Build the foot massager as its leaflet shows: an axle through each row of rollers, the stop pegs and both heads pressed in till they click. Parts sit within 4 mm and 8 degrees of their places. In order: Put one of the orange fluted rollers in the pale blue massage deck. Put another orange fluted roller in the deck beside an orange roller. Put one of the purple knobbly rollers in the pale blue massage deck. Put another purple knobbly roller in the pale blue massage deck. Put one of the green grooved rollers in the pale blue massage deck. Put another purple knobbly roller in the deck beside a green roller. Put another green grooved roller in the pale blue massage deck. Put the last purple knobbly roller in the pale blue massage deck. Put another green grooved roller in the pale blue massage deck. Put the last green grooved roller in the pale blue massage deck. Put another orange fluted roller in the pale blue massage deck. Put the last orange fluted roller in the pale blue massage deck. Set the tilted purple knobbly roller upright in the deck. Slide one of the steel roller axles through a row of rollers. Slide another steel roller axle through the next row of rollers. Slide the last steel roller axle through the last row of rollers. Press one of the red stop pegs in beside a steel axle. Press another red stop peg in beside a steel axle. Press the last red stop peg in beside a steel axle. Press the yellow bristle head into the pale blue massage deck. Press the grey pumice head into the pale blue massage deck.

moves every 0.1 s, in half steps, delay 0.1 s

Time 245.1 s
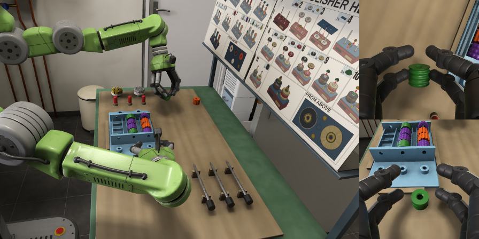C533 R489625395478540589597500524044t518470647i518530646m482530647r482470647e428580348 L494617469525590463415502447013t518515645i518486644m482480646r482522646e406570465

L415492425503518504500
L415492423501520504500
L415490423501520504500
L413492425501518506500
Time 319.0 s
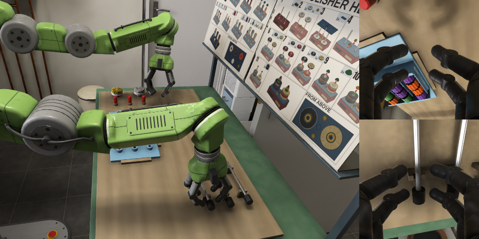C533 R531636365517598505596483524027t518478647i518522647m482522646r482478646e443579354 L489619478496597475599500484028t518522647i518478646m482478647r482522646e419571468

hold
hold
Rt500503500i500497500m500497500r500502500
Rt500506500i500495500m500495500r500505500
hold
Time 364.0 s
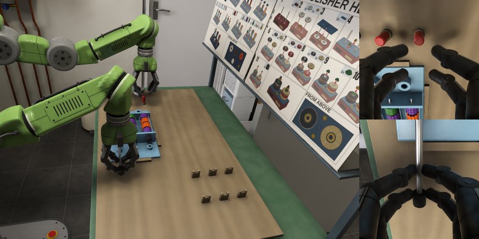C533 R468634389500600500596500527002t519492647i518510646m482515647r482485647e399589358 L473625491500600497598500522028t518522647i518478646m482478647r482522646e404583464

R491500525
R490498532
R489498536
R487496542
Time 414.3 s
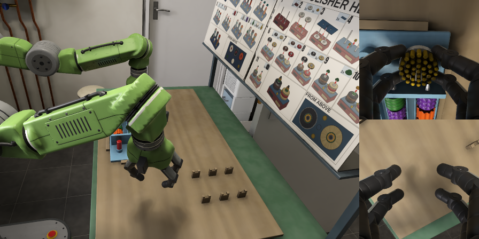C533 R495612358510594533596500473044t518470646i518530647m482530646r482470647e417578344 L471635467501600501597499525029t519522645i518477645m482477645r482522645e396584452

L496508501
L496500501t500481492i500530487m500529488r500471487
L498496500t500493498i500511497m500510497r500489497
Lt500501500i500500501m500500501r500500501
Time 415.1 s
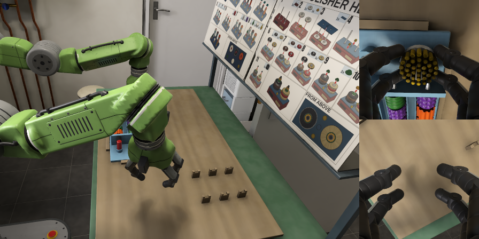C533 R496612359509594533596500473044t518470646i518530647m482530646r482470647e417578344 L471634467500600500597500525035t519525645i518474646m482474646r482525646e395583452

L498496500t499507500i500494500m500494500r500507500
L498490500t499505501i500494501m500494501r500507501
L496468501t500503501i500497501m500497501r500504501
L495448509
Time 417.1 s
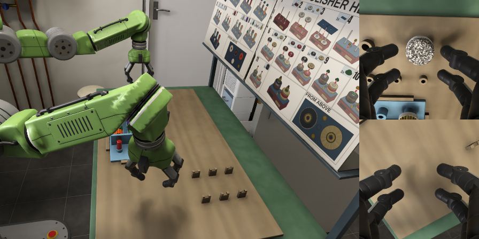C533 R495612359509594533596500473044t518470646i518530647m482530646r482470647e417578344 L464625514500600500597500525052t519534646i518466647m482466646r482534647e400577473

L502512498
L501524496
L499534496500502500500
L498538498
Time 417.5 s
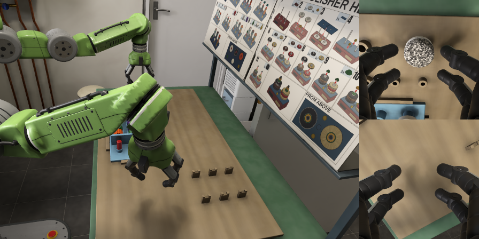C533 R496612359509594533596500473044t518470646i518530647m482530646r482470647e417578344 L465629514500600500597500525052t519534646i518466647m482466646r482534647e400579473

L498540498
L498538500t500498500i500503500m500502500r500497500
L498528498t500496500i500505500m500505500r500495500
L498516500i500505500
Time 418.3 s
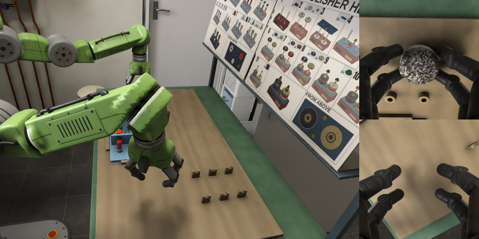C533 R496612359509594533596500473044t518470646i518530647m482530646r482470647e417578344 L465638514500600500597500524039t519528646i518473646m482473646r482527646e399584473

Lt500497501i500498501m500499501r500502501
Lt500491498i500514496m500512497r500486496
Lt500480492i500531487m500529488r500470487
Lt500473487i500541478m500540480r500460479
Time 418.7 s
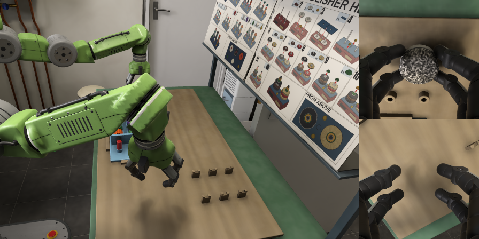C533 R496612359509594533596500473044t518470646i518530647m482530646r482470647e417578344 L465638514500600500597500524031t519524646i518477646m482477646r482524646e399584473

Li500539479m500538481r500462480
Lm500537481r500462481
Lt499475489
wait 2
L498492500
L498484500
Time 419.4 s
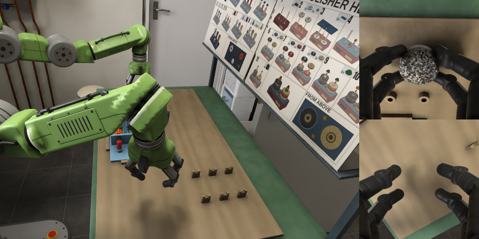C533 R496612359509594533596500473044t518470646i518530647m482530646r482470647e417578344 L465638514500600500597500524029t520522645i518477646m482478645r482523645e399583473

L498464498
L497448492
L492442467
L483448436
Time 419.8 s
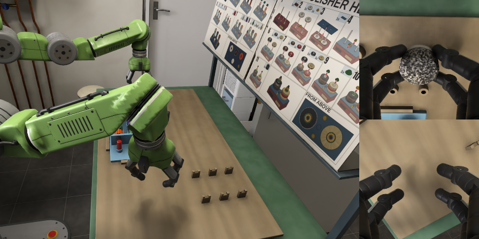C533 R496612359509594533596500473044t518470646i518530647m482530646r482470647e417578344 L465631513500600500597500524029t520522645i518477646m482478645r482523645e399580471

L478464412
L477480400
L476492394
L476494394
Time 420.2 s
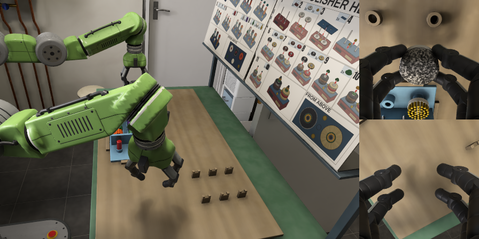C533 R495612359509594533596500473044t518470646i518530647m482530646r482470647e417578344 L461624495501600501597499524029t520522645i518477646m482478645r482523645e391581461

L474494397
L474494399
L474498399
L477506402
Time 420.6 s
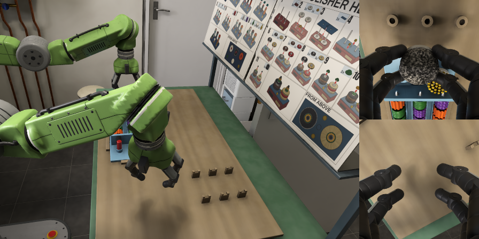C533 R496612359509594533596500473044t518470646i518530647m482530646r482470647e417578344 L456623474501600501597499524029t520522645i518477646m482478645r482523645e383581452

L483528432
L491544465
L495536491
hold
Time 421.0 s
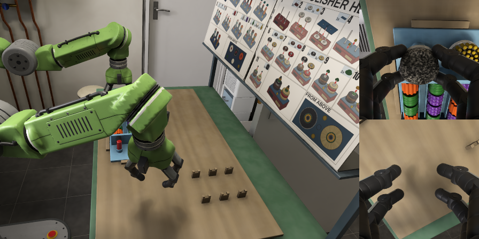C533 R495612358509594533596500473044t518470646i518530647m482530646r482470647e417578344 L453628463500600501597500524029t520522645i518477646m482478645r482523645e379584448

hold
Lt498476489i501539479m501537481r501463481
L498498498i501539480m501537481r501463482
Li501539480m501537481r501463482
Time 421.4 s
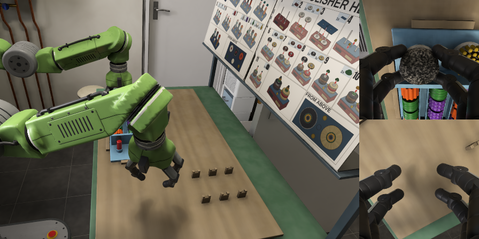C533 R496612359509594533596500473044t518470646i518530647m482530646r482470647e417578344 L453630463500600500597500524029t519523645i518477646m482478645r482523645e379585448

L500502500i501539480m501537481r501463482
L498506500498498500500i501538480m501537481r501463482
L498510498i501538480m501537481r501463482
L498512498i501538480m501537481r501463482
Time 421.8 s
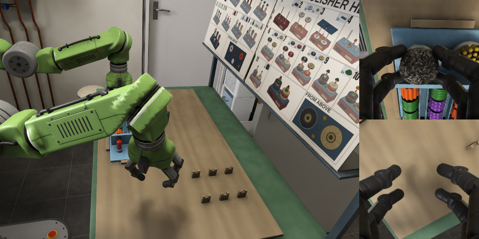C533 R496612359509594533596500473044t518470646i518530647m482530646r482470647e417578344 L453631462500600499597500525029t519523645i518477646m482478645r482523645e379585449

L498512500i501538480m501537481r501463482
L498512500i501538480m501537481r501463482
L498516498i501538480m501537481r501463482
L498520498i501539480m501537481r501463482
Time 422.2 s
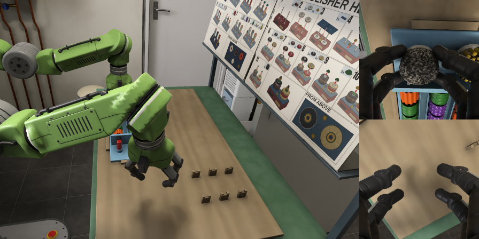C533 R495611359510594533596500473044t518470646i518530647m482530646r482470647e417578344 L453633462500600500597500525029t519523645i518477645m482478645r482523645e379586448

L498524498i501539480m501537481r501463482
L498528498i501538480m501537481r501463482
L498528498i501538480m501537481r501463482
hold
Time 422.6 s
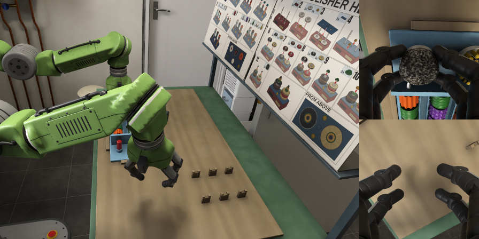C533 R495611358510594533596500473044t518470646i518530647m482530646r482470647e417578344 L453635462500600500597500525029t519522645i518477645m482477645r482522645e379587448

hold
L498508498
L498498498t500481493i500530488m500529488r500471488
L498496498t500493498i500511497m500510497r500489497
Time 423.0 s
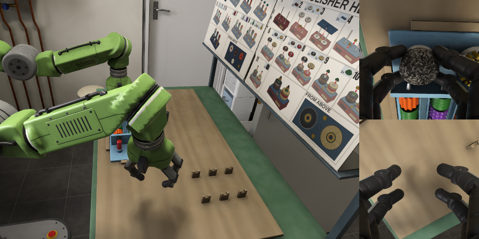C533 R495612359509594533596500473044t518470646i518530647m482530646r482470647e417578344 L453635462500600500597500525030t519523645i518477645m482478645r482523645e379587448

Lt500501500i500500501m500500501r500500501
Li500499500m500499500r500501500
L498498498t499502500m500499500r500501500
Li500499499m500499499r500501499
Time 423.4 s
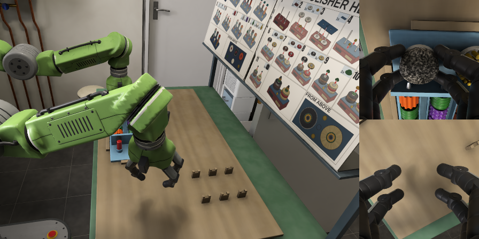C533 R495612359509594533596500473044t518470646i518530647m482530646r482470647e417578344 L453634462500600499597500525035t519526645i518475646m482475646r482525646e379587448

Lt500505500i500495500m500495500r500505500
L498496500t500506500i500493500m500493500r500506500
L498490500t500507501i500493501r500506501
L498472500t500503501i500496501m500496501
L500448502
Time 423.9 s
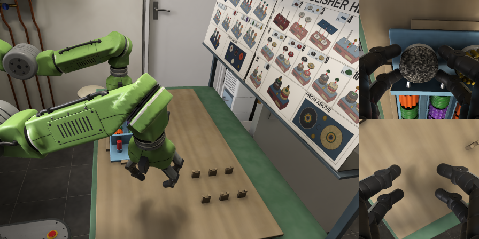C533 R496612358509594533596500473044t518470646i518530647m482530646r482470647e417578344 L453633462500600499597500525048t519532646i518468646m482469646r482531646e379586448

L511428519i500501500
L523420537t500503500i500497500m500497500r500504500
L538426555
L545436565r500503500
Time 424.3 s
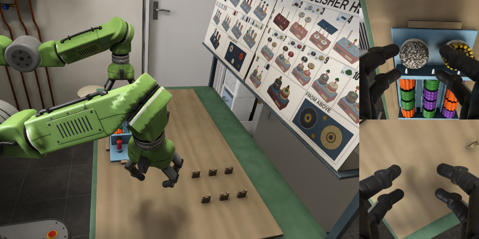C533 R495612358510594533596500473044t518470646i518530647m482530646r482470647e417578344 L457619467500600499597500525051t519534646i518467647m482467647r482533647e386576452

L540458559
L528476543
L513490522
L503494508502500498500
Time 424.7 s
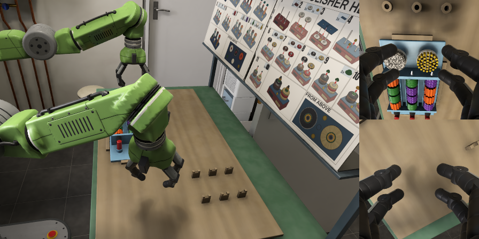C533 R496612359509594533596500473044t518470646i518530647m482530646r482470647e417578344 L464612478499600499597501525055t519535646i518465647m482465647r482535646e394570456

hold
hold
hold
hold
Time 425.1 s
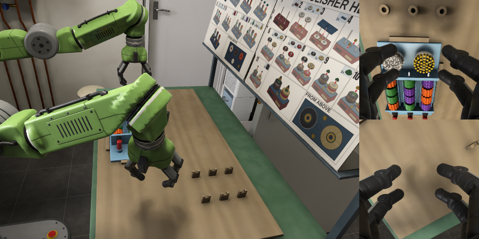C533 R495611358510594533596500473044t518470646i518530647m482530646r482470647e417578344 L465611478500600500597500525055t519535646i518465647m482465647r482535646e394571456

hold
hold
hold
hold
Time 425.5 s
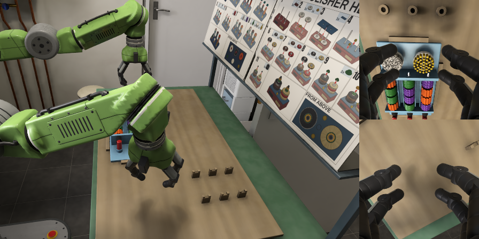C533 R496612359509594533596500473044t518470646i518530647m482530646r482470647e417578344 L465611478500600500597500525055t519535646i518465647m482465647r482535646e394571456

hold
hold
hold
hold
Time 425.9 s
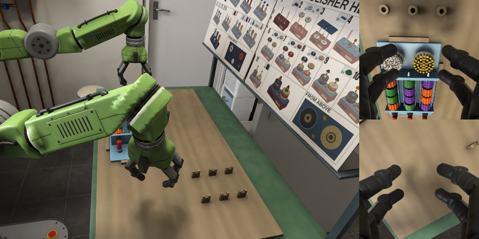C533 R496612359509594533596500473044t518470646i518530647m482530646r482470647e417578344 L465611478500600500597500525055t519535646i518465647m482465647r482535646e394571456

hold
hold
hold
hold
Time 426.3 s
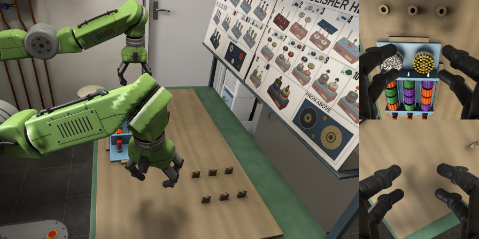C533 R496612359509594533596500473044t518470646i518530647m482530646r482470647e417578344 L465611478500600500597500525055t519535646i518465647m482465647r482535646e394571456

done
